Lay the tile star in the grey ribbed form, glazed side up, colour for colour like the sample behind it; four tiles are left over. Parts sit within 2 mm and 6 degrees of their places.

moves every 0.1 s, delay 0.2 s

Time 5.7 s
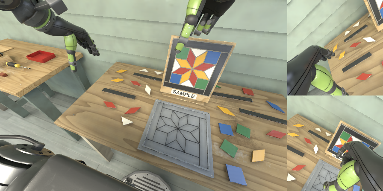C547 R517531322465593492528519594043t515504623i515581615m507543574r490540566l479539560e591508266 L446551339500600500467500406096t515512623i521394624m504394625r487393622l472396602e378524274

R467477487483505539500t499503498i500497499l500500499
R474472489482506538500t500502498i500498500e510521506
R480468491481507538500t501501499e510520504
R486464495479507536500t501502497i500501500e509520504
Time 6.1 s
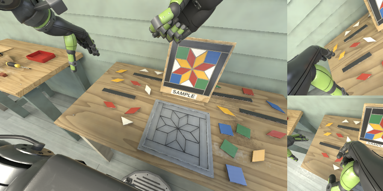C547 R498523316420556479513550585028t516517608i516576608m507543574r490540566l479539560e595519271 L446551339500600500467500406096t515512623i521394624m504394625r487393622l472396602e378524274

R492462498478507535500l500500501
R499462503477508534500
R505463506476508534500
R511464509475507533500
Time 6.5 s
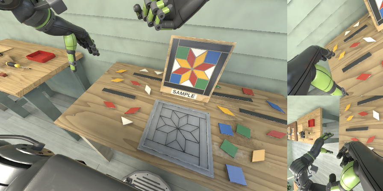C547 R491506314402499480486575565026t516518606i516575607m507543574r490540566l478539559e599527273 L446551339500600500467500406096t515512623i521394624m504394625r487393622l472396602e378524274

R516466513474507532500
R521470517473507531500
R525474519473507531500
R530479522473507531500
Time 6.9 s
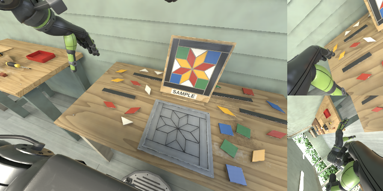C547 R495488320415448502453579538026t516518606i516575607m507543574r490540566l478539560e602533273 L446551339500600500467500406096t515512623i521394624m504394625r487393622l472396602e377524274

R533484524472506530500
R536491526472506530500
R537497527471506530500
R538503527471506529500
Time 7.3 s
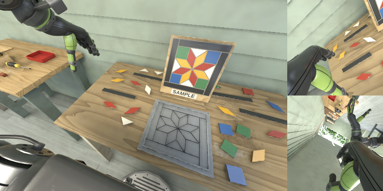C547 R509478332447424538422561513026t516518606i516575607m507543574r490540566l478539560e607534269 L446551339500600500467500406096t515512623i521394624m504394625r487393622l472396602e377524274

R540509526471506529500
R540516525471507529500
R540523524470507529500
R538529522470507528500
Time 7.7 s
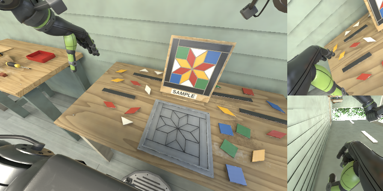C547 R527480346485434574403524502026t516518606i516575607m507543574r490540566l478539560e611529261 L446551339500600500467500406096t515512623i521394624m504394625r487393622l472396602e377524274

R535531518472507526500
R521520509483504516500
R508507502494501506500
hold
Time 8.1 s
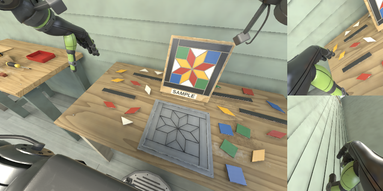C547 R544494357515473595402485511026t516518606i516575607m507543574r490540566l478539560e613522253 L446551339500600500467500406096t515512623i521394624m504394625r487393622l472396602e377524274

hold
hold
hold
R500498498
R500497497
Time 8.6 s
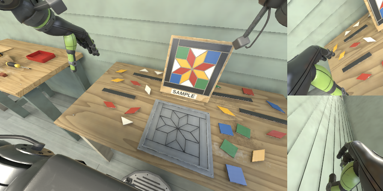C547 R546496358517479596403480513026t516518606i516575607m507543574r490540566l478539560e613522253 L446551339500600500467500406096t515512623i521394624m504394625r487393622l472396602e377524274

hold
hold
hold
R515519503487504512500
R527540507474507523500
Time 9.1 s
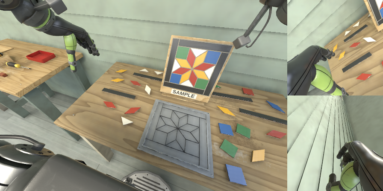C547 R546496358517479596403480513026t516518606i516575607m507543574r490540566l478539560e613522252 L446551339500600500467500406096t515512623i521394624m504394625r487393622l472396602e377524274

R530549505470509527500
R528552501469510527500
R524555495468510526500
R520556489468510525500
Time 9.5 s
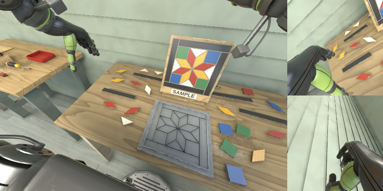C547 R555511360526514595413462530026t516518606i516576607m507543574r490540566l478539560e613519249 L446551339500600500467500406096t515512623i521394624m504394625r487393622l472396602e377524274

R516557482468511524500
R514557477467513523500
R511555470466513522500
R508552465466513520500
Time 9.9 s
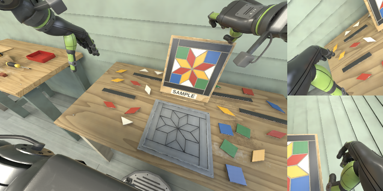C547 R564539355525566571437455563026t516518606i516576607m507543574r490540566l478539560e613515244 L446551339500600500467500406096t515512623i521394624m504394625r487393622l472396602e377524274

R505545463469512517500
R502536465473510513500
R501525471479507509500
R500516479484505506500
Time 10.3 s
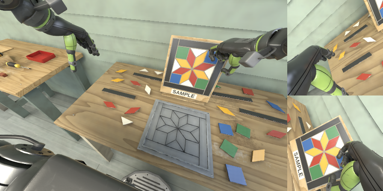C547 R567563339510596527463478590026t516518606i516576607m507543574r490540566l478539560e615516241 L446551339500600500467500406096t515512623i521394624m504394625r487393622l472396602e377524274

R500509486490504504500
R501505492495502502500
R501502496498501501500
hold
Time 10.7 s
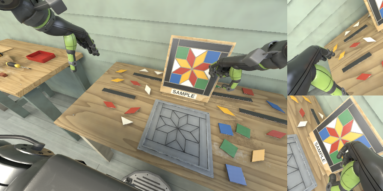C547 R567571329501600502473498596026t516518606i516576607m507543574r490540566l478539560e616518240 L446551339500600500467500406096t515512623i521394624m504394625r487393622l472396602e377524274

hold
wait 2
R501499500
hold
hold
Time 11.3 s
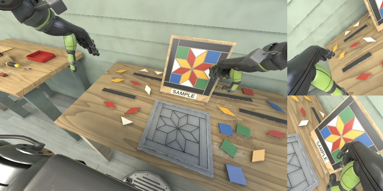C547 R567572328500600500473500596026t516518606i516576607m507543574r490540566l478539560e616518240 L446551339500600500467500406096t515512623i521394624m504394625r487393622l472396602e377524274

hold
Lm500501500
Li498500500m500515500r500508501l500501501
Li496500500m500547485r500538496l502520507
Li495500500m501555465r502563471l505552499
Lm502543453r502555450l507563471
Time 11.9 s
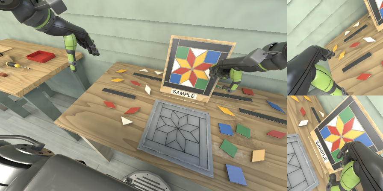C547 R567572328500600500473500596026t516518606i516576607m507543574r490540566l478539560e616518240 L446551339500600500467500406096t515512623i521394624m504397625r487395622l472396602e377524274

Li498500500m502519463r502528451l505543452
Lr501505472
Ll501500484
Lr500499497l501500498
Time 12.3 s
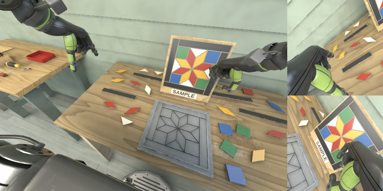C547 R567572328500600500473500596026t516518606i516576607m507543574r490540566l478539560e616518240 L446551339500600500467500406071t515512623i516396624m506455580r490460577l479462579e377524274

R504504500500502500500e500498499 Lt500489501i500511501r500500498l500499497
R511512500499505501500e502501498 Ll500499497
R519522501499510502500e506508496 Lt500487501i500513501
R527532501500514503500e511520496 Lt500490497i499513490
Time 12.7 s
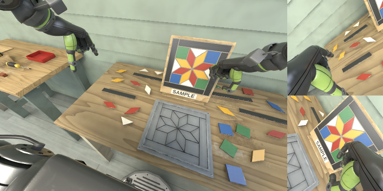C547 R568573328500600500475500597026t516518606i516576607m507543574r490540566l478539560e616518240 L446551339500600500467500406068t515510624i516397625m506457575r490459567l479462562e377524274

R533538501500517503500e514527495 Lt500488490i500513485
R537542501500519503500e514531496 Lt501487483i501511483
R538543502500520503500 Lt500491485i500502492
R537544502501520504500e511530496 Lt500496492i500503497
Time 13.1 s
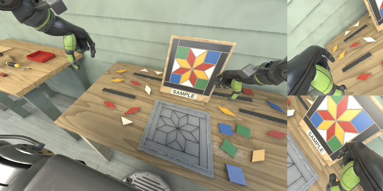C547 R579586329496600500494500600026t516518606i516576607m507543574r490540566l478539560e621526239 L446551339500600500467500406041t515493622i515418617m506457575r490460566l479461560e377524274

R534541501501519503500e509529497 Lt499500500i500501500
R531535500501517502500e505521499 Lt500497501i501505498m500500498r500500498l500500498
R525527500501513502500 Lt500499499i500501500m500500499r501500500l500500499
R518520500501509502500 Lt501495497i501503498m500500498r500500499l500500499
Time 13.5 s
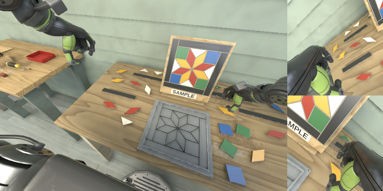C547 R594605330491600502524500597026t516518606i516576607m507543574r490540566l478539560e625539237 L446551339500600500467500406030t516485608i516422608m506457575r490460566l479461560e377524274

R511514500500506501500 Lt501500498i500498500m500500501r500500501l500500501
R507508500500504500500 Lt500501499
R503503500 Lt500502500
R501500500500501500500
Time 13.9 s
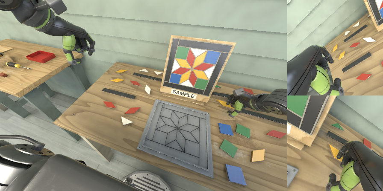C547 R602615331488599504538500592026t516518606i516576607m507543574r490540566l478539560e626543237 L446551339500600500467500406025t516481607i517425607m506457573r490460565l478461559e377524274

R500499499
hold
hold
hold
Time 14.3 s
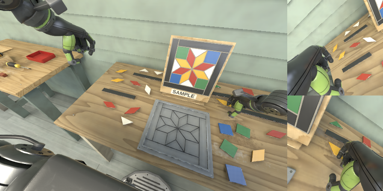C547 R603616331489599505540500592026t516518606i516576607m507543574r490540566l478539560e626544237 L446551339500600500467500406028t516483607i516423607m506457574r490460566l478461560e377524274

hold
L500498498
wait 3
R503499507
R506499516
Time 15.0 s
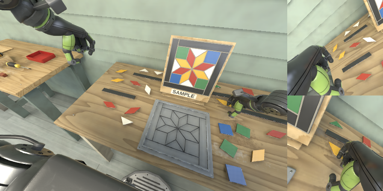C547 R603616331489599505540500592026t516518606i516576607m507543574r490540566l478539560e626544237 L446551339500600500467500406028t516483607i516423607m506457574r490460566l478461560e377524274

R509499522
R511499524
R509499521e493497517
R506499516
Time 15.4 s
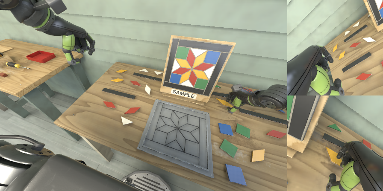C547 R606616338489599504540501592026t516518606i516576607m507543574r490540566l478539560e625544242 L446551339500600500467500406028t516483607i516423607m506457574r490460566l478461560e377524274

R504498509
R503499504
hold
hold
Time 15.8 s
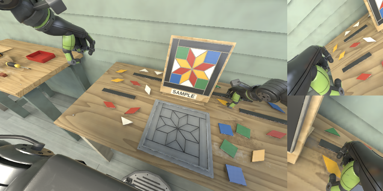C547 R609616344489599504540501592026t516518606i516576607m507543574r490540566l478539560e622544248 L446551339500600500467500406028t516483607i516423607m506457574r490460566l478461560e377524274

hold
hold
R500505501
R501512502500499500500
R501516501
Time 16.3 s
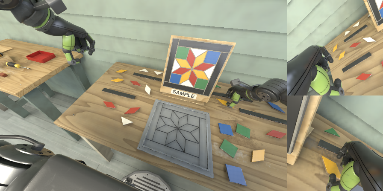C547 R609616345489599505540500592026t516518606i516576607m507543574r490540566l478539560e622544249 L446551339500600500467500406028t516483607i516423607m506457574r490460566l478461560e377524274

R500515499
R500511499
R500507499
R500505499
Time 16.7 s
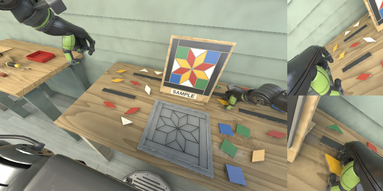C547 R609623345488599504539501592026t516518606i516575607m507543574r490540566l478539560e622547250 L446551339500600500467500406028t516483607i516423607m506457574r490460566l478461560e377524274

Rt501500500
hold
Rt501499501
Lt500499500
R501501499 Lt500497500i500503500m500500499r500500499l501500499
R501499499t501504500i500495500 Lt500499500i499500500m500499500r500500501l501500500
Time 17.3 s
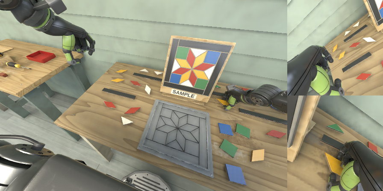C547 R609623346489599505539500592026t516519606i516575607m507543574r490540566l478539560e622548251 L446551339500600500467500406028t516483607i516423607m506457574r490460566l478461560e377524274

R500498499 Lt500497499i500503499r500500499l501500499
Rt500505500 Lt500501500i500501500m500500501r500500501l500500501
Ri501495500 Lt500501500i500501500
Rt499498500i500500501
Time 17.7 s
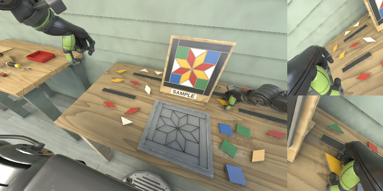C547 R609623345489599504539501592022t517521606i517572607m507543574r490540566l478539560e622547250 L446551339500600500467500406026t516481606i516424607m506456574r490460566l479461559e377524274

Rt499499499i500498499r500500499l501500499
Rt500502499i500496498m500500497r500500497l501500497
Rt500505499i501495498 Ll500500499
Rm500500497r500500497l501500497 L500501499
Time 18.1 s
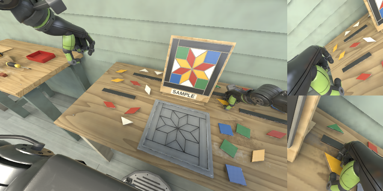C547 R609623345489599504539501592021t516521606i517570608m507543574r490540566l478539560e622547250 L446551339500600500467500406026t516482606i516425607m506456575r490460566l479461560e377524274

R500495499t501506499i501493499m500500497r500500497l501501497 L501512499500503499500
R500492499m500500497 L502524499499507499500
R500489499i501493498m500500497r500500497l500500498 L502534499499509499500
R500488499t500506498m500500497r500500497l500500498 L502539500499510498500
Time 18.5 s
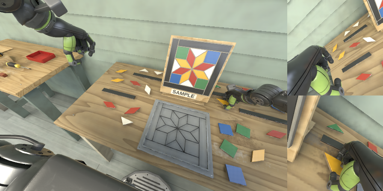C547 R609623345489599504539501592019t516523606i517569607m507543570r490540562l479539556e622547250 L446553339500600500465500406026t516482606i516425607m506456575r490460566l478461559e376527274

R498488498501499500500m500500497l500500498e500492498 L503539500499511498500
R495490496501496500500 L504534499499510498500e507587530
R494492494500494500500m500500497r500501498l500501498 L503530499500508499500e512576521
R494494491500494500500 L501529499499507499500
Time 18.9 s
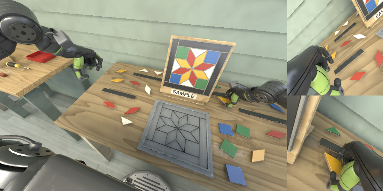C547 R609618345489599505539500592018t517523607i517569608m507543566r490540559l479540553e622545249 L447570339503600498452500412026t516482606i516425607m506456575r490460566l478461559e373550282

R493492490500493500500 L502528498499507499500
R485489484500487500500m500501499r499501499l500501499 L503540498499510498500
R475486475500478500500 L504555500498515498500
R467482468500471500500 L504558500498515498500
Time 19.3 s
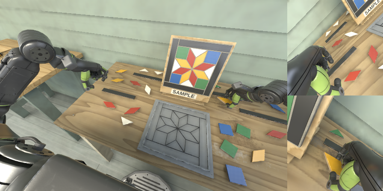C547 R606615342488599504530500596018t517523607i517569608m507543564r490541557l479540552e623543246 L448583339505600496442500419026t516482606i516425607m506456575r490460566l478461559e378576287

R463478465500468500500m500501499r500502499l500501500 L503552500498513498500
R462477463500466500500 L503540500499510498500
R461477464500466500500e503499485 L503529500499508499500
R457486470500466500500e501500496 L502519499500506499500
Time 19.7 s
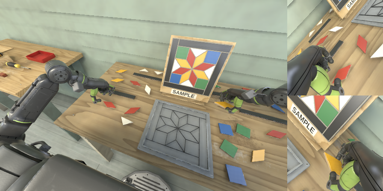C547 R593608329488599499490500600019t517523607i517569608m507544563r490542556l478541551e626543235 L450607340507599492426500432026t516482606i516425607m506456575r490460566l478461559e383595280

R453497478499465500500e498502512 L500510499500503499500
R448510487499466500500e494505528 L500504500
R445520496499467501500e489509542
R448524500499471501500e485512546
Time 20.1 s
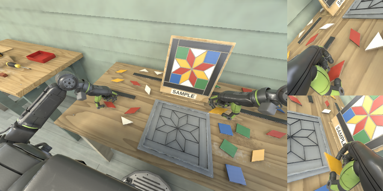C547 R574603316491599493442500582019t517523607i517569608m507545562r490543556l478542551e627544234 L450617340508599490420500439026t516482606i516425607m506456575r490460566l478461559e385599277

R455521501500475500500e484512541
R465516500500480500500e485512533
R475512500500486501500e489509522
R485508499501491501500
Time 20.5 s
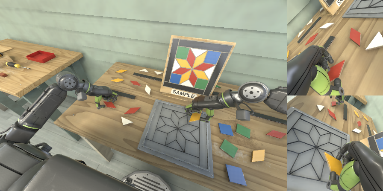C547 R552612315495599489413501549019t517523607i517569608m507545562r490543556l478542551e621548251 L450617340508599490421500439026t516482606i516425607m506456575r490460566l478461559e385599277

R492504499501495500500
R496501499500498500500
R499499499
hold
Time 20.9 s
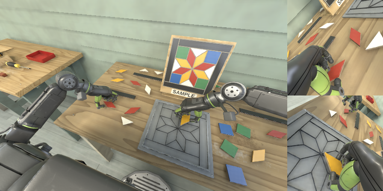C547 R545616315496599489406500534019t517523607i517569608m507545562r490543556l478542551e617550259 L450617340508599490421500439026t516482606i516425607m506456575r490460566l478461559e385599277

hold
R500503500 L500502502
R500507501 L500505506500498500500
R500509500 L500510505
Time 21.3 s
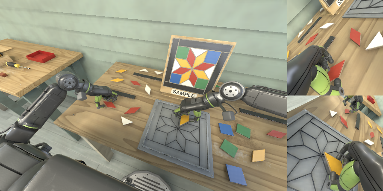C547 R544616315496599488406500534019t517523607i517569608m507545562r490543556l478542551e617551259 L450617340508599490421500439026t516482606i516425607m506456575r490460566l478461559e385599277

R500508499 L501513501
R500506499 L501512498
R501504499 L500508498
R501503499 L500504499
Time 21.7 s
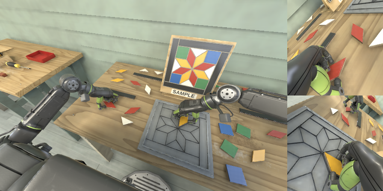C547 R544620316496599488406500534019t517523607i517569608m507545562r490543556l478542551e617553260 L450622342508599490422500438026t516482606i516425607m506456575r490460566l478461559e386600276

hold
hold
R500502499t500503499i501496499 L501500500
R500500499t500500501i500499500 L501497500500501500500t500496500i500505500
Rt500498500i500502500 L501496500
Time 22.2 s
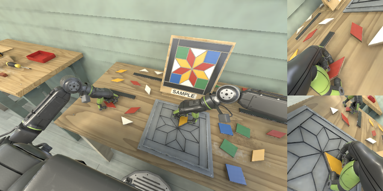C547 R544620316496599489406500534019t517523606i517569608m507545562r490543556l478542551e617553261 L450623342508599490422500438025t516481606i516425607m506456575r490460566l478461559e386601277

Rt499497500i499503500 Li501505500
Lt501498500i501505500
Lt500502500i500501500
Lt500499500i500502499m500500498r500500498l501500499
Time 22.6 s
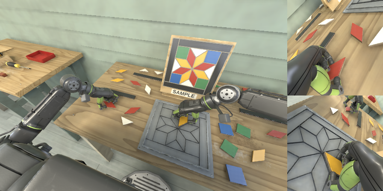C547 R544620316496599488406500534021t517522606i517571608m507545562r490543556l478542551e617553260 L450622342508599490421500438020t516478606i517429607m506456575r490460566l478461559e386600277

Rt500498501 Lt500496499i500504498m500500497r500500497l501500497
Lm500500497
R501498499 L500498499t501494498i501507498m500500497r500500497
R501493499 L500495499m500500497r500500497l501500498
